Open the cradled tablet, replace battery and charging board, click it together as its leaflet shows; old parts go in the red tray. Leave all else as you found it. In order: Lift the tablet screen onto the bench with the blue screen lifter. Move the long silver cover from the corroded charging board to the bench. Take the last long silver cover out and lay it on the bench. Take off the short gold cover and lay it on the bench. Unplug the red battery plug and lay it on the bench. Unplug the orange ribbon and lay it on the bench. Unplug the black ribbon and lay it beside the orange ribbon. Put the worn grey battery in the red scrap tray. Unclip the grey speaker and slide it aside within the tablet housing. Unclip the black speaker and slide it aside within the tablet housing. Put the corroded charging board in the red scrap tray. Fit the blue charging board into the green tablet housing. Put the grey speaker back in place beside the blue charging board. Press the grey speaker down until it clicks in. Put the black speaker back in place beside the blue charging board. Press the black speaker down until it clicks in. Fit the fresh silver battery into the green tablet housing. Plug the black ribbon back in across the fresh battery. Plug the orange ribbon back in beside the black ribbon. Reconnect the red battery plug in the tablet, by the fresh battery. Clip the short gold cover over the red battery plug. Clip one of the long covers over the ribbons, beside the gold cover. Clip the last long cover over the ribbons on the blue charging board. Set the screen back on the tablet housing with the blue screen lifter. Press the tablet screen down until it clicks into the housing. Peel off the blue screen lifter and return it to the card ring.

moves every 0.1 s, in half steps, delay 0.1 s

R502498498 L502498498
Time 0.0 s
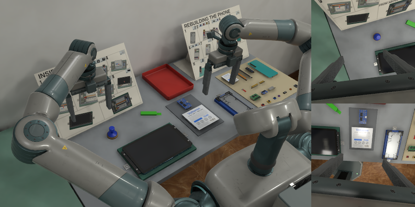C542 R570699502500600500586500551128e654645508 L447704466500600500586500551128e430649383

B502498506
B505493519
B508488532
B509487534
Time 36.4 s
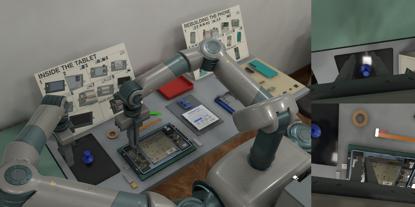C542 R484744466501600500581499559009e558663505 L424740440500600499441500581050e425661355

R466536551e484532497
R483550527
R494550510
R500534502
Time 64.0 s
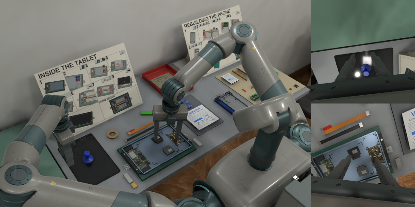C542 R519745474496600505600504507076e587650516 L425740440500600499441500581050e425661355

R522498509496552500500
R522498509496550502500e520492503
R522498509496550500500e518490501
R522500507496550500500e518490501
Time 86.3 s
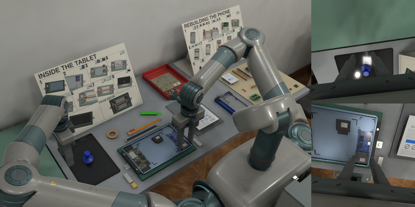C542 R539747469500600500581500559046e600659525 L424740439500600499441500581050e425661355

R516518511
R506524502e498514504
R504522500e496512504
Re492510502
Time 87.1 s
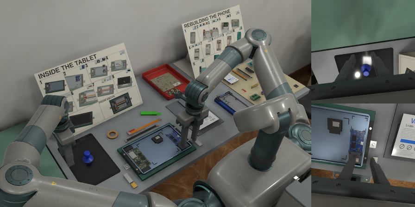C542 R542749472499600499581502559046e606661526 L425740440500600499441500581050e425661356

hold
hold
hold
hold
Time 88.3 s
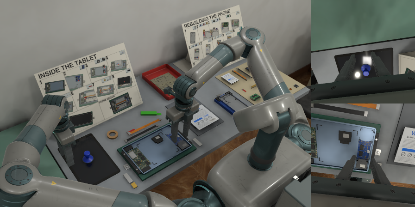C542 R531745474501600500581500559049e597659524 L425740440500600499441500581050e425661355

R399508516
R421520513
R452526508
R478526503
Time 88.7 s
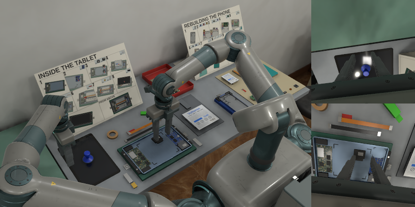C542 R513746477501600499581499559049e584662520 L424740440500600499441500581050e425661355

R494516500
R500508500
hold
hold
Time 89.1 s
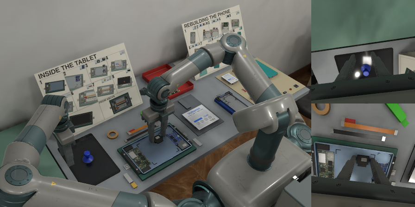C542 R510749477501600500581500559049e581664520 L425740440500600499441500581050e425661355

hold
R504498500500500502460
R504498500500500502460
R504498500500500500460
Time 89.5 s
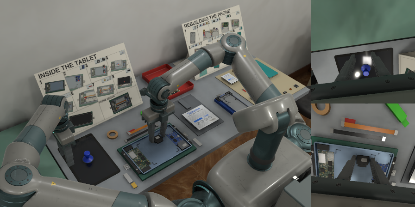C542 R510750477500600500581500559039e581664520 L424740440500600499441500581050e425661355

R502498498500500500490
R502496498500500500490
R502486498500500500490
R506472504
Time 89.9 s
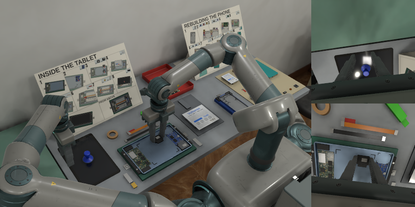C542 R510749477500600500581500559039e581664520 L424740440500600499441500581050e425661355

R527466527e534482507
R548468552e565484521
R563486567
R565506567
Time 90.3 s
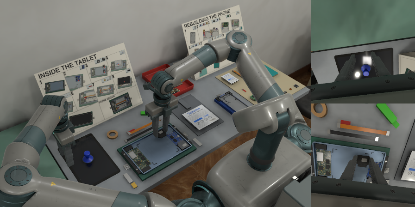C542 R514745482500600500581500559039e586661521 L424740439500600499441500581050e425661355

R546524546
R525528523
R508520506
hold
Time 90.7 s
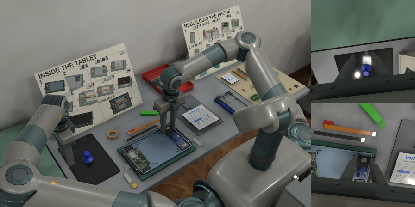C542 R521748490500600499581500559039e596664525 L425740440500600499441500581050e425661355

hold
hold
R502500500500500502510
R502500500500500502507
hold
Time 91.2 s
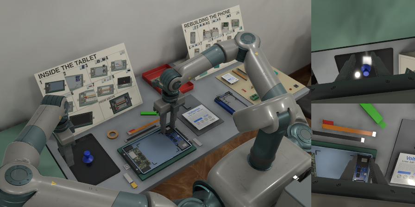C542 R521749490500600500581500559043e596665526 L425740439500600499441500581050e425661355

R504500500500500500500
hold
R504494500
R506490502
R524490511
R541494520
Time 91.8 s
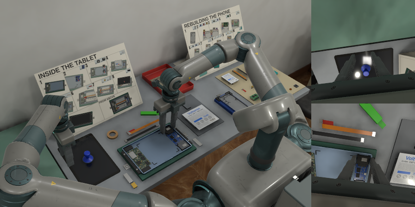C542 R521748490500600500581500559046e597665526 L424740440500600499441500581050e425661355

R543502522
R529510515
R514520507e508508504
R506524500
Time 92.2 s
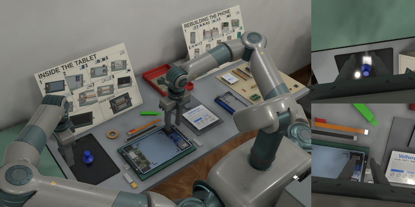C542 R527748493500600500581500559046e603665527 L425740440500600499441500581050e425661355

R504524500
R504520500
R504508500
R504496500
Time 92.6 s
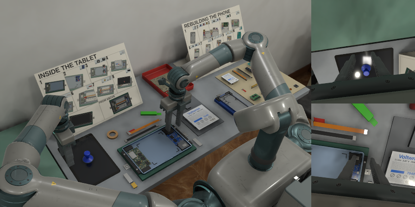C542 R527749493498600500580502559046e604665528 L425740439500600500441500581050e425661355

R504494500
hold
hold
hold
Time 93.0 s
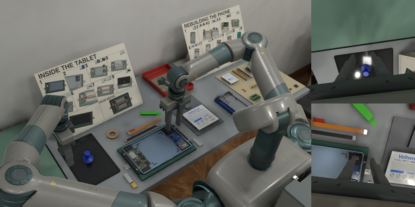C542 R527749493500600499581501559046e604665527 L424740440500600499441501581050e425661355

hold
hold
R502492500500500500540
R504486500500504500540
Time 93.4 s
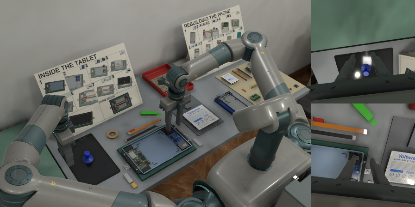C542 R527749493500600500581500559046e604665527 L424740440500600499441500581050e425661355

R510480504500514500540
R518478509500528500540
R527482513500540500534
R535486518500546500500
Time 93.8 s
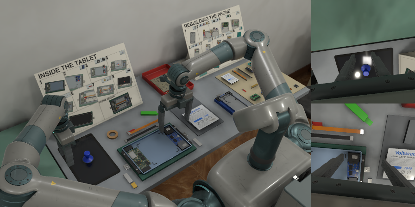C542 R528746494500600500586500551128e605663527 L424740440500600499441500581050e425661355

R541492520500550500500e542490502
R543496522500552500500e544490502
R543498522500552500500
R541498522500550500500
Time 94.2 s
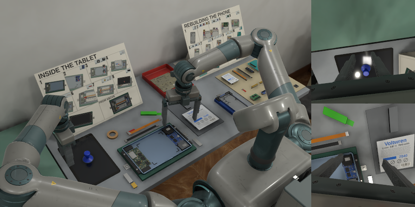C542 R535745498500600500597500524128e612661527 L425740440500600499441500581050e425661355

R541498522500550500500
R541498522500550500500
R543500520500550500500
R543500522500550500500e542496498
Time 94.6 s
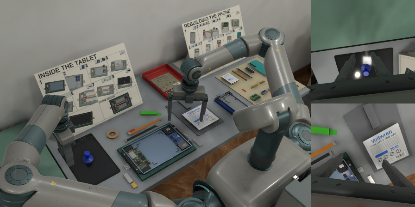C542 R541744502500600500600500495128e620661528 L425740440500600499441500581050e425661355

R543500522500552500500
R541498522500552500500
R541498520500552500500
R541498520500550500500
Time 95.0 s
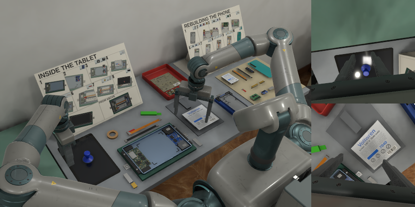C542 R548745505500600500594500466128e628660528 L425740440500600499441500581050e425661355

R541500522502550500500
R541502522502550500500e542502496
R541506522500550498500e536500496
R539510520500550500500
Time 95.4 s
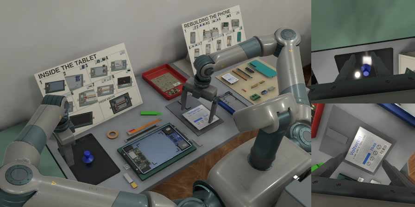C542 R555745509500600501580501440128e635660527 L425740440500600499441500581050e425661355

R531518515500546500500
R522524509500540500500
R512526505500526500500
R504524500
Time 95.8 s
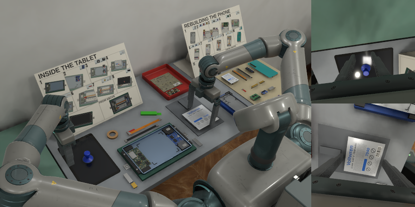C542 R559748512500600500562500421128e641661527 L425740440500600499441500581050e425661355

R502516498
hold
R502502500
hold
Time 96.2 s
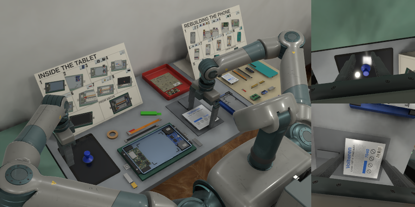C542 R560751512500600500559500419128e641663527 L425740440500600499441500581050e425661355

hold
R502498498500500500460
R502498498500500500460
R500498498500500500460
R500498500500500500490
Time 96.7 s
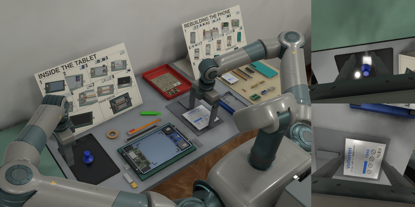C542 R560751512500600500559500419119e641663527 L425740440500600499441500581050e425661355

R500494500500500500490
R502484500500500500490
R492472490
R473458471e466468495
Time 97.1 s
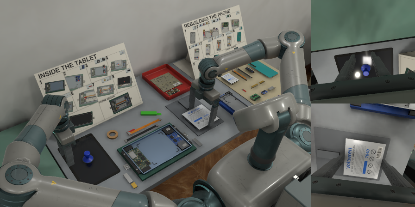C542 R560750512500600500559500419119e641663527 L425740440500600499441500581050e425661355

R448458448e434460495
R425468429e402458496
R414484416e382466495
R408494410e372474492
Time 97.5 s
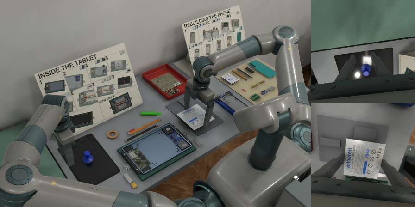C542 R551744504500600500559500419119e633657526 L425740440500600499441500581050e425661355

R406498408e368478486
R406498406e369482480
R406496406e369484472
R406498408e371488466
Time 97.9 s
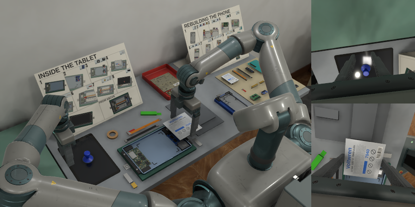C542 R535744488501600500559500419119e611652524 L425740440500600499441500581050e425661355

R406498408e372492460
R408498408e376494457
R414504414e388500457
R427514427
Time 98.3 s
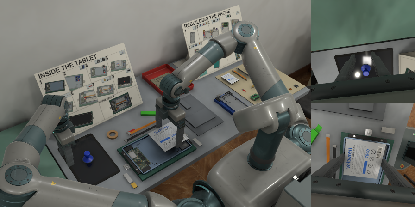C542 R519744473501600500559500419119e589650517 L424740440500600499441500581050e425661355

R448524448
R473528471
R490522490
hold
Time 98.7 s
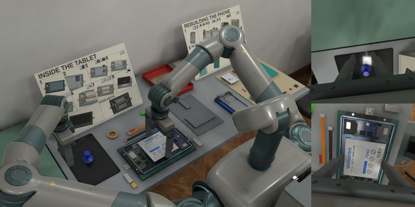C542 R510748464501600500559500419119e575651511 L424740440500600499441500581050e425661355

hold
hold
hold
R502500500496500500500
R504502500492500502500
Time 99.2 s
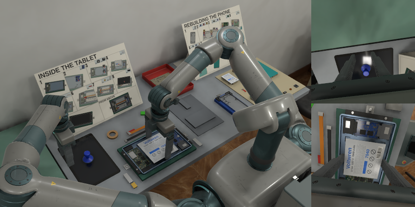C542 R510749464500600500559500419119e575653512 L425740440500600499441500581050e425661355

R504504500
R504504500
R506502500498500500500
R508500502
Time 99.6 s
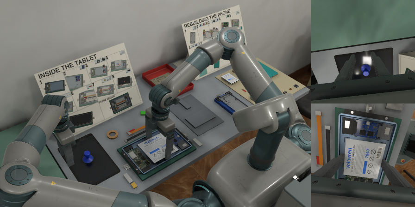C542 R511750465499600496559497419119e576655514 L425740440500600499441500581050e425661355

R508500502500500498500
R506502502502500496500
R502502502
R500500504
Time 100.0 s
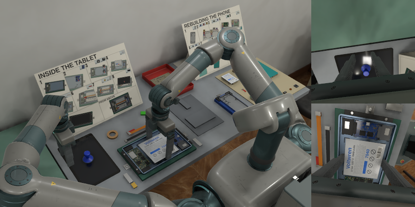C542 R511750465501600497559497420119e576655514 L424740439500600499441500581050e425661355

R498500506
R498500508
R498502506502500500500
R500502502504500502500
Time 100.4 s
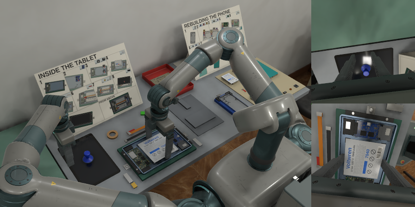C542 R511750465501600497559497419119e575655513 L425740440500600499441500581050e425661355

R498502500
R498502496
R500502496502500502500
R502500498
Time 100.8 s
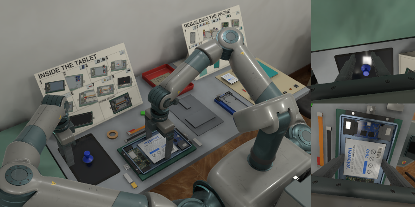C542 R510751465501600500559499419119e575654513 L425740440500600499441500581050e425661355

hold
hold
hold
R502500500500500500510
R502500500500500500506
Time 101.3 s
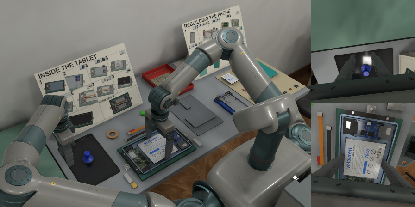C542 R510751465500600500559500419119e575654512 L424740440500600499441500581050e425661355

hold
hold
R502498500
R504488498
R502474500500498500500
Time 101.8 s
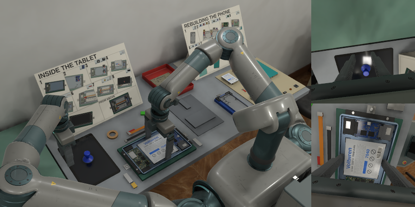C542 R510751465500600500559500419125e575654512 L425740440500600499441500581050e425661355

R498466500500488500500
R490468504500474500500
R482476505502462500500e490502496
R474484509502456500500e486508497
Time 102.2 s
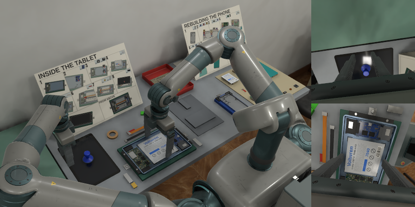C542 R510747465500600500564500423125e576653512 L425740440500600499441500581050e425661355

R468490511500454500500e482516497
R465494512500452500500
R465496512500452500500
R465498512500452502500
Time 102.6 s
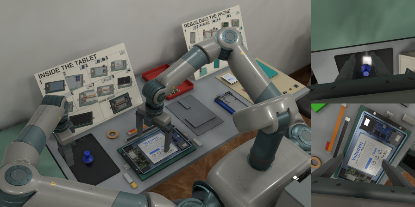C542 R505745467500600500582500442125e573654512 L424740439500600499441500581050e425661355

R465500512500452502500
R465500512500452502500
R465498512500452500500
R465498512500454500500
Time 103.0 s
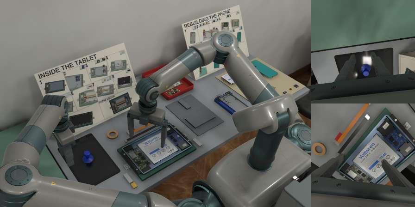C542 R498745469500600500595500467125e570659512 L425740440500600499441500581050e425661355

R466498511500454500500
R466498511502452502500
R465498512502452502500e476516491
R465498512502452502500
